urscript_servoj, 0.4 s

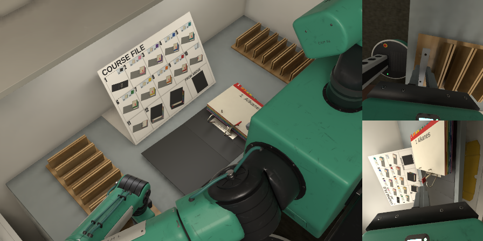R joints 28 48 -106 134 -43 -94 11, 329 -176 971, 86 -1 -50, -50 1 -86, 0. L joints 55 62 -102 121 51 -65 -22, 367 289 896, 0 0 -100, 100 -4 0, 17. Torso joints 836. Base. Camera -86 574 2086, 42 -43 -79, -72 -70 0
servoj([0.4813, 0.8381, -1.8432, 2.3432, -0.7524, -1.6473, 0.1973]) # right
rq_move(255) # right
servoj([0.9664, 1.0764, -1.7776, 2.1113, 0.8886, -1.1346, -0.3863]) # left
rq_move(216) # left
set_torso([0.836])
set_base([0.000, 0.000, 0.0000])

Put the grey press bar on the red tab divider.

servoj([0.4823, 0.8389, -1.8424, 2.3442, -0.7505, -1.6468, 0.1967]) # right
rq_move(254) # right
servoj([1.0862, 0.9326, -1.7643, 2.1988, 0.9767, -1.2993, -0.4511]) # left
rq_move(254) # left
set_base([0.000, 0.000, -0.0003])
